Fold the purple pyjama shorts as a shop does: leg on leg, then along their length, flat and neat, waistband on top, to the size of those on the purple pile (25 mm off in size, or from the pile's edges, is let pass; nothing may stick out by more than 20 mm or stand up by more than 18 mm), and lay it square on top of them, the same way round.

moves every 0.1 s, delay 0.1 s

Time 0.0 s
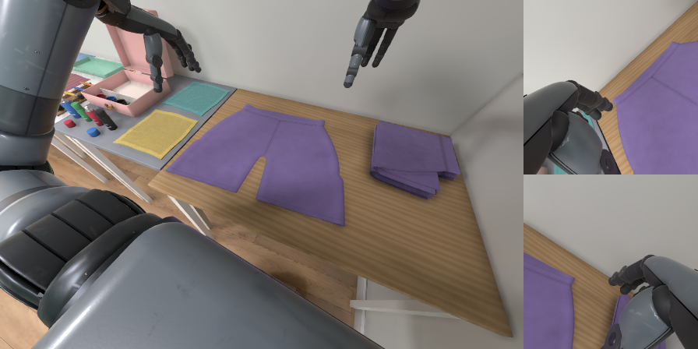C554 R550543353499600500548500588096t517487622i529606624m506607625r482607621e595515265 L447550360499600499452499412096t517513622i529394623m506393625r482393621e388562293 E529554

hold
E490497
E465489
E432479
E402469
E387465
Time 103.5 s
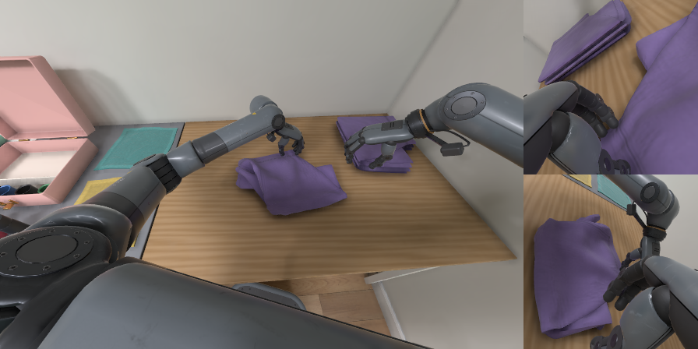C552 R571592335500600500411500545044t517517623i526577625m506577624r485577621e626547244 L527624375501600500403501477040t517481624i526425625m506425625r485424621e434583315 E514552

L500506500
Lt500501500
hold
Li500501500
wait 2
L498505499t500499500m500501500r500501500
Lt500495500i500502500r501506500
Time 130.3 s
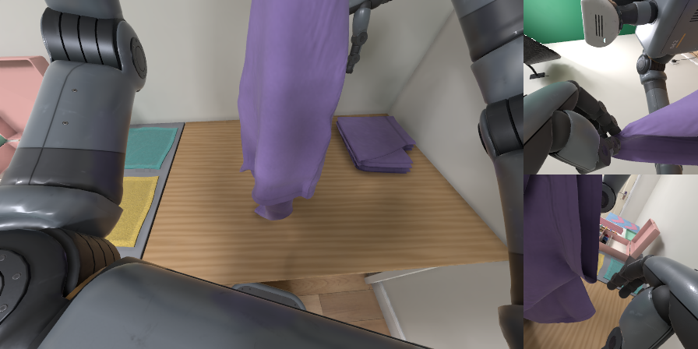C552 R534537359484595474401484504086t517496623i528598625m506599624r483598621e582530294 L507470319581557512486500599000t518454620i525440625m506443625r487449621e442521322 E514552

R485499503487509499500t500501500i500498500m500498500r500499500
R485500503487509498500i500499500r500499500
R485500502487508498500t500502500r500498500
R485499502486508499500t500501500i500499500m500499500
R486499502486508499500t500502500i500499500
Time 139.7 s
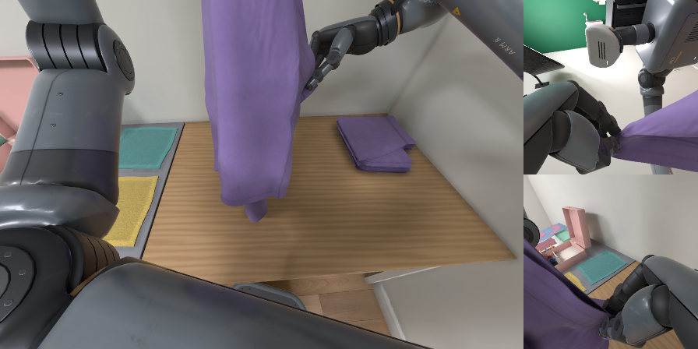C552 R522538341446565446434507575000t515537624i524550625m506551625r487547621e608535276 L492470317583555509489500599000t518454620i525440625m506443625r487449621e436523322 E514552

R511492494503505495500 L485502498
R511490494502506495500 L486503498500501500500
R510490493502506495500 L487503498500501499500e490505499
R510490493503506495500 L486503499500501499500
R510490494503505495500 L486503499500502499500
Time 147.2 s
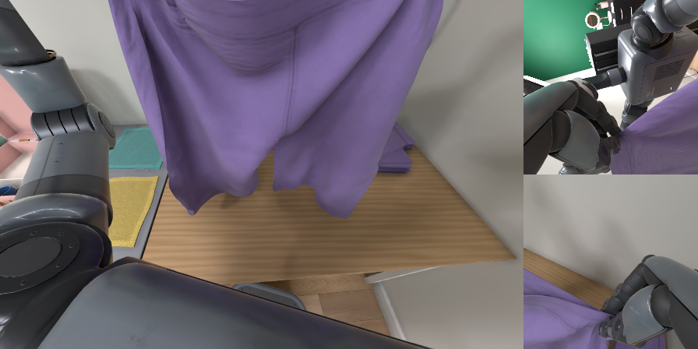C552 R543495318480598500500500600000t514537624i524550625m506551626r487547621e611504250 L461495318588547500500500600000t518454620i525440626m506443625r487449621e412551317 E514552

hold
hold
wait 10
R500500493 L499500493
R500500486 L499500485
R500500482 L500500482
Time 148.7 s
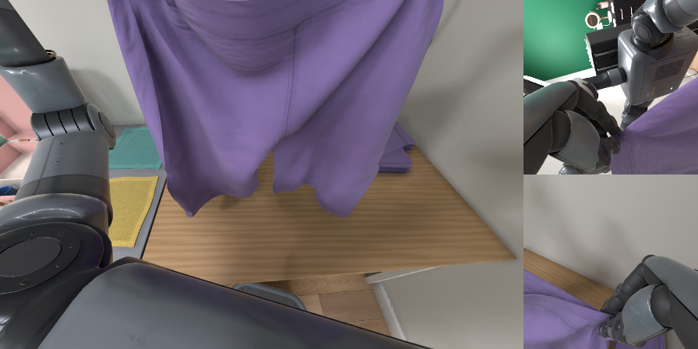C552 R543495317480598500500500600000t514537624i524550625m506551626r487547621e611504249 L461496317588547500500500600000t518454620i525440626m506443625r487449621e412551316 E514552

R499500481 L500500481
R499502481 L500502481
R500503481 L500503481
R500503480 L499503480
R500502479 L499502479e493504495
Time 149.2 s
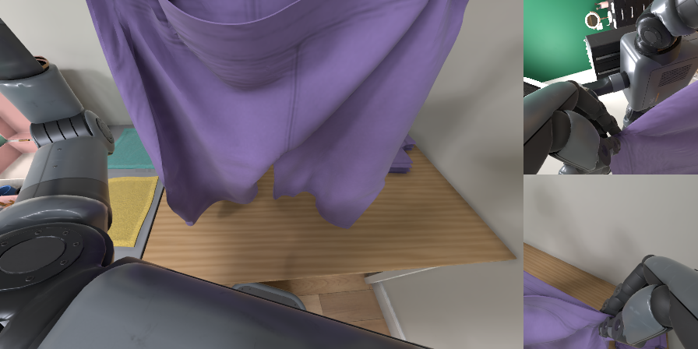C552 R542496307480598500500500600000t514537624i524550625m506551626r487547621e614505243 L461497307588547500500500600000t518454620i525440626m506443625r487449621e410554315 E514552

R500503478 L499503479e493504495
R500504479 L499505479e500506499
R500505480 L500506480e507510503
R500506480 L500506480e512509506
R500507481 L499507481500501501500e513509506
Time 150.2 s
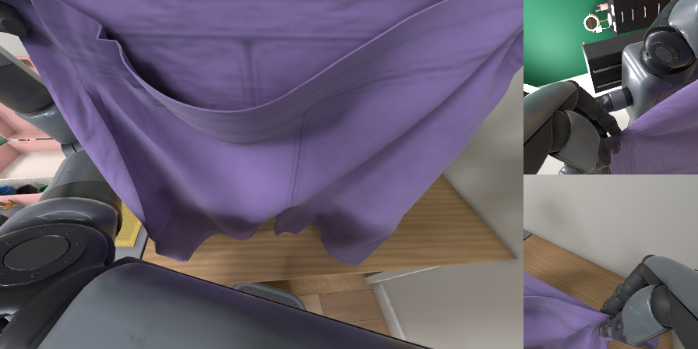C552 R542503286480598500501500600000t514537624i524550625m506551626r487547621e618509226 L461503287588547500500500600000t518454620i525440626m506443625r487449621e416563317 E514552

R500518492 L499518492e516518502
R500520502 L499520503e511521498
R500522513 L499521514
R500522521 L499521520
R500519521500500500500 L500519520497498501500
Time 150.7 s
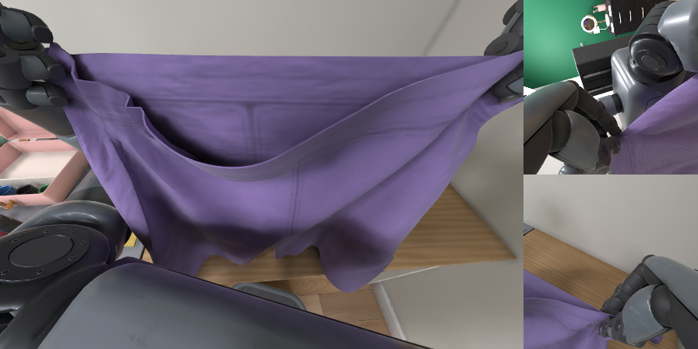C552 R542513285480598500500500600000t514537624i524550625m506551626r487547621e619513219 L461513285588547500500500600000t518454620i525440626m506443625r487449621e423573317 E514552

R500517518501500499500 L500516518495495502500
R500516517 L500515517495494502500
R500516517 L499515517495494501500
R500517520501500499500 L499516519494494502500e492517486
R500519522 L500517522493493502500e482517481
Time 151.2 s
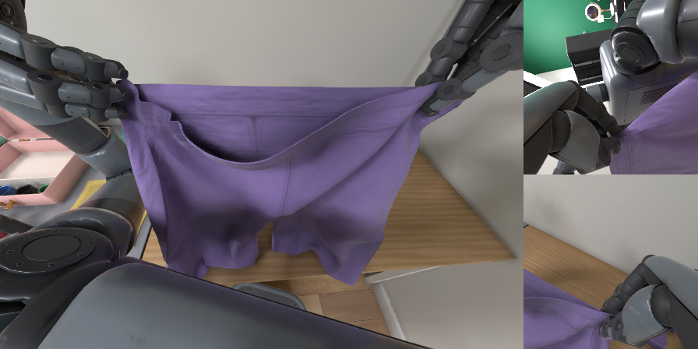C552 R543522295481598501501499600000t514537624i524550625m506551626r487547621e620514222 L461523295587548503493508599000t518454620i525440626m506443625r487449621e424584312 E514552

R500520523501500499500 L500519523492492502500e478516478
R499520523501499498500 L500519522492491502500e476514476
R499519523e505512525 L500518522493491502500e478510477
R500521523501500499500e506518530 L500519523493492503500e477508477
R501521523502501499500e504516525 L500519524492492503500e484507482
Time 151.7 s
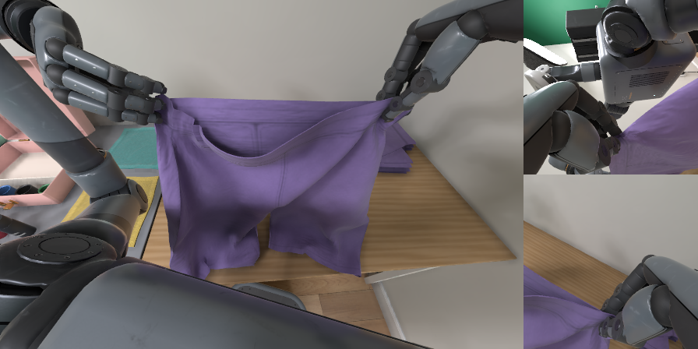C552 R542533307484599502500498600000t514537624i524550625m506551626r487547621e621516231 L461533307585552508478521595000t518454620i525440625m506443625r487449621e414592300 E514552

R500520523502500498500 L500519523492491502500e484506481
R499520522 L500519522492491502500e482503480
R499519522501500499500 L499519522492492502500e488503485
R500519523502500499500 L500519523493492502500e495505489
R501520523502500499500 L501519524493492502500
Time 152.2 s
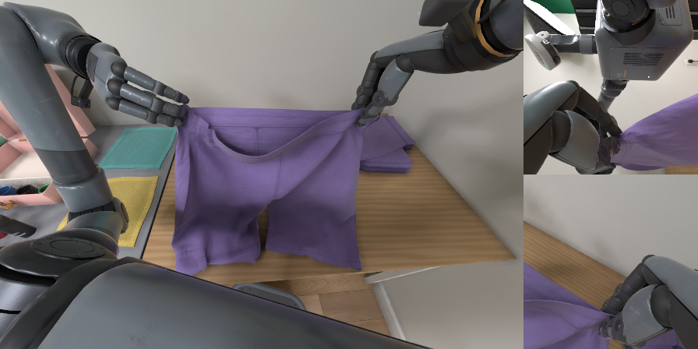C552 R542544320486599504501496600000t514537624i524550625m506551626r487547621e622523243 L461544319581557512464534587000t517454620i525440625m506443625r487449621e406595291 E514552

R501520523501500499500 L500519523492491502500
R500520523501500498500 L500519523492491502500
R500520523501500498500 L500519523492492502500e488497490
R500519522501500498500 L499519523493492502500e484494489
R500519522502500499500 L499519523493491503500
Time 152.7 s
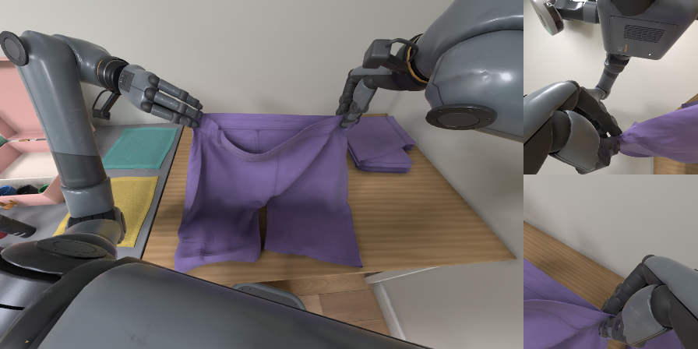C552 R542555332489599506500494600000t514537624i524550625m506551626r487547621e621529252 L462555331577561515451544575000t517454620i525440625m506442625r487449621e404596286 E514552

R500520522502500499500 L500519523492491503500
R501520523 L501519523492491502500
R501520523501500498500 L500519524493491502500
R500517520 L499517521494492502500
R500515516501500499500 L499514517494493502500
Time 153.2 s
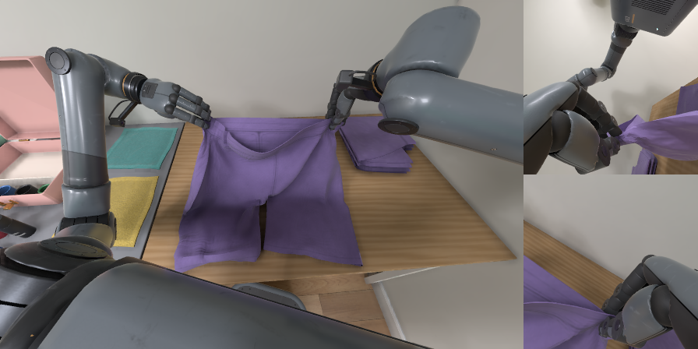C552 R542566345492599508500492600000t514537624i524550625m506551626r487547621e619535261 L461566343572567517438551560000t517454620i525440625m506442625r487449621e402596284 E514552

R501513514501500499500 L500513515494494501500
R501514515501500499500 L500513515495494501500
R501514516501500499500 L500513516495494502500
R500514516501500499500e496505508 L500514516495494502500
R501513515501500499500e495504508 L499514516495494502500
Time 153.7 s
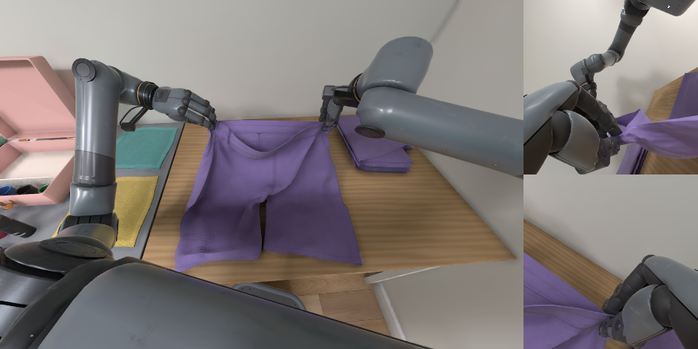C552 R542574353493599509500491600000t514537624i524550625m506551626r487547621e616540266 L462574352569570517431556547000t517454620i525440625m506442625r487449621e403596284 E514552

R501513514501501499500e495505508 L499513516494494502500
R500513514501500499500 L500513516494494502500
R501513516501500499500 L500513516495493501500
R501514516501500499500 L500513516495493501500
R501514515501500499500 L499513516495494502500
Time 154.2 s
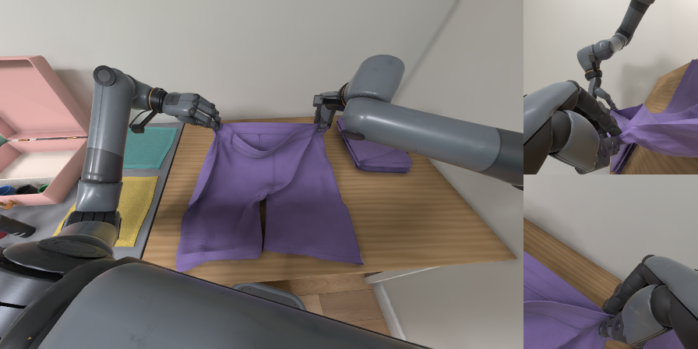C552 R542581362495599511500489599000t514537624i524550625m506551626r487547621e613543271 L462582360565574517426558534000t517454620i525440625m506442625r487449621e404596286 E514552

R501513515501500499500 L499513516495494502500
R501512514501500499500 L499512514495494502500
R501508509 L499508509497496501500
hold
L499499501
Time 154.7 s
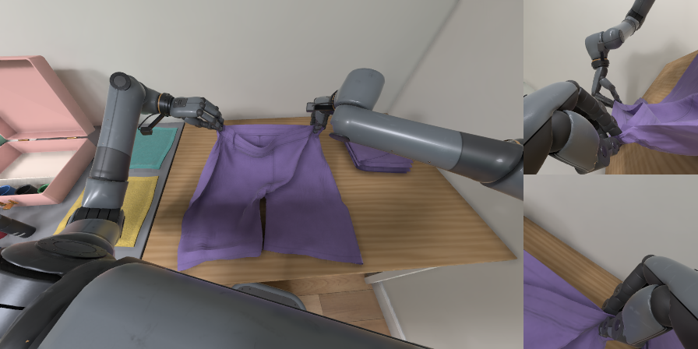C552 R542588369497599512500488599000t514537624i524550625m506551626r487547621e610547275 L462588367562577516422559521000t516454620i525440625m506442625r487449621e405596287 E514552

hold
hold
R502505507500500499500 L499505507498497501500
R502511513501500499500 L499511513495495502500
R501514515501500499500 L499514517494494502500
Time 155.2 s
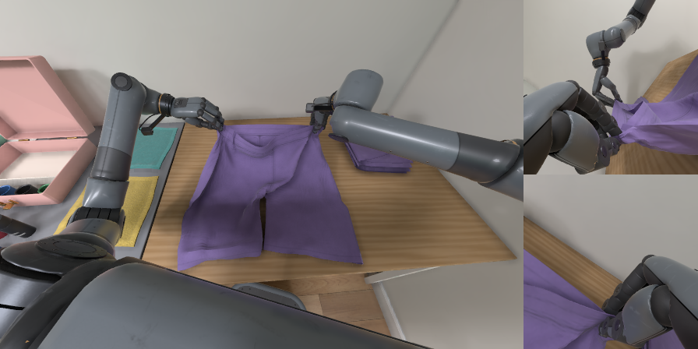C552 R542589370497599512500488599000t514537624i524550625m506551626r487547621e610548276 L462589368562577516421559520000t516454620i525440625m506442625r487449621e405596288 E514552

R501514516 L500514518495494501500
R502516519501500499500 L499516519496494501500
R502519521 L499518522496494502500
R501521523501501499500e487508511 L499520524496495502500
R501521524e485506513 L499521524496495502500
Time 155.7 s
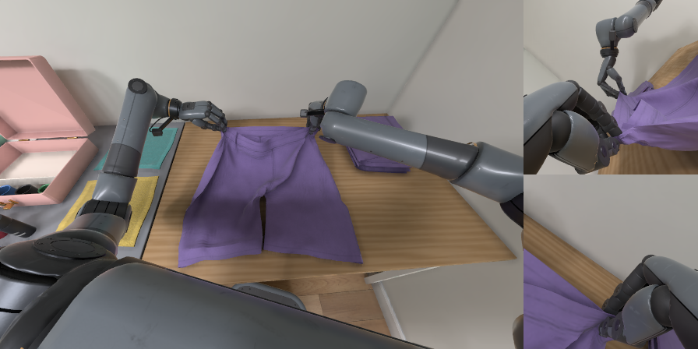C552 R542598380499599513500487599000t514537624i524550625m506551626r487547621e605553281 L462598378558580514419558506000t516454620i525440625m506441625r487449621e408595292 E514552

R502519522 L499520523
R502517520 L498518521
R502517520 L498516521
R502517521 L499517521
R502516520 L499516520
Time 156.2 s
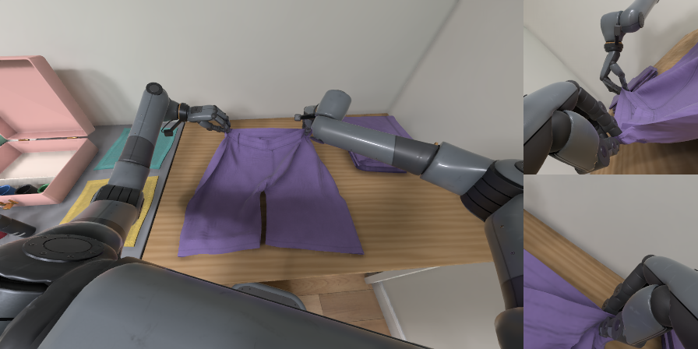C552 R542609391500599514500486599000t514537624i524550625m506551626r487547621e597557287 L462609389557581513418558501000t516454620i525440625m506441626r487449621e414592300 E514552

R502514518 L498515519
R502513517 L498514519
R502512517 L498512517
R502507511 L498507511
R502501504 L498503504
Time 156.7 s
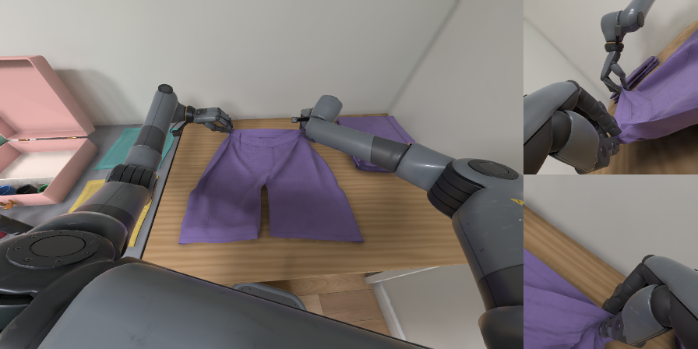C552 R542617401500599514500486599000t514537624i524550625m506551626r487547621e587561291 L462617399557581513418558501000t516454620i525440625m506441626r487449621e422585310 E514552

hold
hold
L498499501
L498500501500499500500
R502502502 L498502502
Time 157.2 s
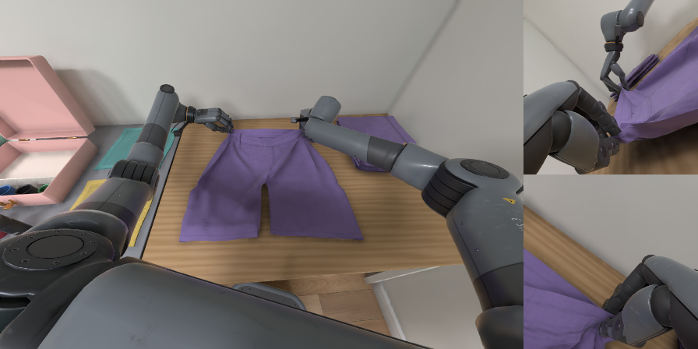C552 R542618402500599514500486599000t514537624i524550625m506551626r487547621e587562292 L462618400557581513418557501000t516454620i525440625m506441626r487449621e423584311 E514552

R500508505 L500507504
R500511506 L501508505t505475487i498523490m500513494r500499500
R501507504 L500503503t503490495i499513494m500506496r499494500
L499498501t501506501i500503498m500500498r499492500
Lt501519503i501493499m500492499r499485500
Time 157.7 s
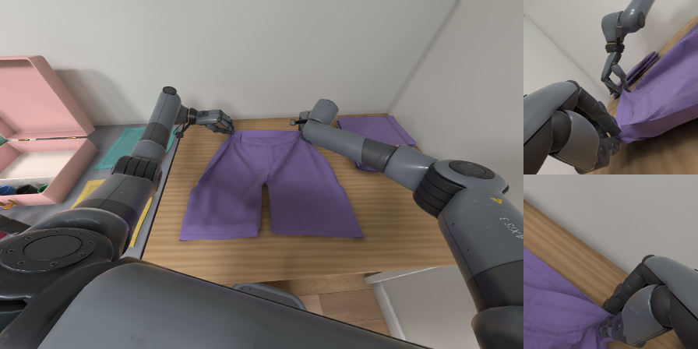C552 R542622403500599514501486599000t514537624i524550625m506551626r487547621e584564292 L463620401557581513418558500000t516454620i525440625m506441626r487448621e424582312 E514552

R500499500 Lt501527503i501486499m500486499r498483500
Lt501525502i502484500m500485500
Lt500512501i501491500m500492500r499492500
Lt500502500i500498500m500498500r500497500
Lt499497500m500501500
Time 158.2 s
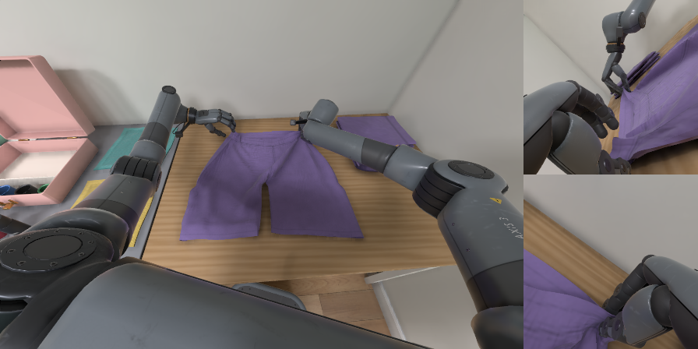C552 R542621403500599514501486599000t514537624i524550625m506551626r487547621e584564292 L462620401557581514418557500040t517482624i526426624m506426624r485428621e424582313 E514552

hold
hold
hold
L490500500t500502500i500499500m500498500r500498500
L480499500500500501500t500504500i500497500m500497500r500496500
L477495499500500507500m500497500
